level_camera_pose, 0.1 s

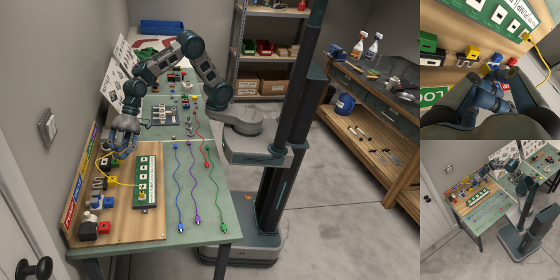R -294 686 797, -16 79 -59, -4 -61 -79, 0, tips 0 21 129, 10 0 157, 0 -19 96, -9 0 157. Base. Camera 834, 5 59 80, 100 -8 0
R426672449484579441496439421000t500500500i500500500m500500500r500500500 B500500500

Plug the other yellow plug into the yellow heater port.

R419677446505574432518433428000t500507493i480500488m500495502r520500488
